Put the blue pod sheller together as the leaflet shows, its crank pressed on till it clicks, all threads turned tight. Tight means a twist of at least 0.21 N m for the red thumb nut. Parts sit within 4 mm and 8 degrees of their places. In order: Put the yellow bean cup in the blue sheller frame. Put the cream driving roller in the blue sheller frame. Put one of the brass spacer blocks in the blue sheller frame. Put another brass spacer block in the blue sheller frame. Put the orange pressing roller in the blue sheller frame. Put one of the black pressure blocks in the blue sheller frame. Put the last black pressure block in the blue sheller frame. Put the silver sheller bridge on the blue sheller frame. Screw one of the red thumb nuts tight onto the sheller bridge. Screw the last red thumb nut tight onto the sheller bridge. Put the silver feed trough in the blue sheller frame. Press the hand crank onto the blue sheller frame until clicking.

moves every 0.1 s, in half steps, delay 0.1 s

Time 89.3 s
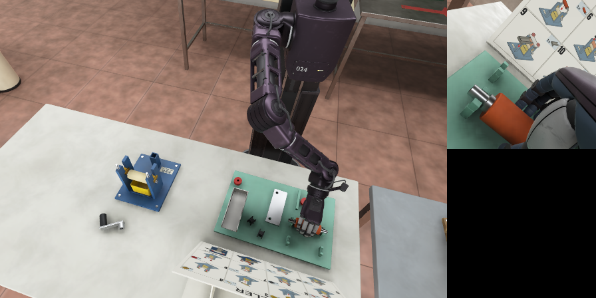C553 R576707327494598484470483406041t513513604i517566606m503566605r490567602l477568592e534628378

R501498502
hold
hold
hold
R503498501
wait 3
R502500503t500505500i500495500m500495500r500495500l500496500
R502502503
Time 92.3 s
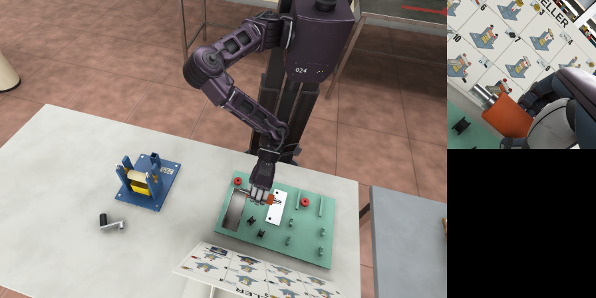C553 R531674339492596474470473408026t513520604i517559605m503559605r490558602l477557592e491602392

R396454548473500510500t499510498i500495499m501498499r500499500e397534621
R393458548475500509500t499508498i500496499m501499500l500499500
R390464547480500506500t499507499i500497499
R388468544486498504500
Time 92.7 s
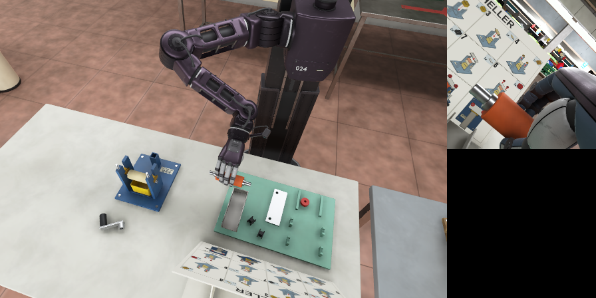C553 R508665349487589457473455415027t513519604i517558605m504559605r490559602l476557592e471605416

R384476542i500496499e460530659
R382486535501500502500t499509498l501499500e480526642
R382494531506500498500e494520616
R380502525512500497500e500512588
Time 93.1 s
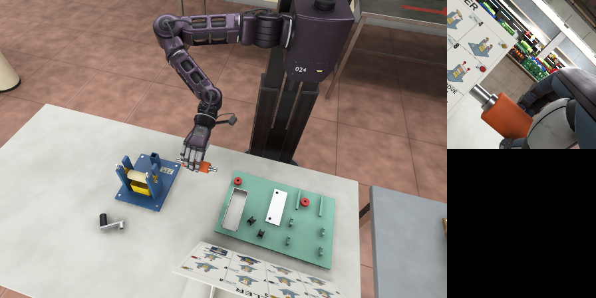C553 R483661357486588454474452416027t513519605i518558605m504559605r490558602l477556592e462610448

R380510520520500494500e502508558
R379518519525500494500e498498527
R381520515526500493500e499492503
R395520511525500494500e497494485
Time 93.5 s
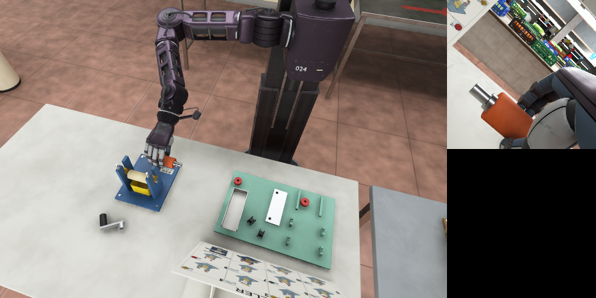C553 R457664362490594468473467410027t513519605i518558605m504559605r490559602l477556592e462611461

R410516508520500494500
R432520508517500496500
R451524505512500497500
R476530504
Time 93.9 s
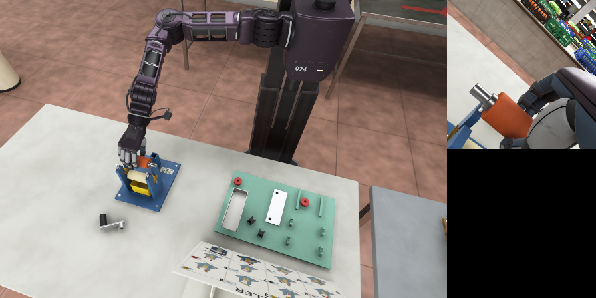C553 R439669364495598481471481406027t513519605i518558605m504559605r490559602l477556592e462610457

R495532503
R504522502501500502500
hold
hold
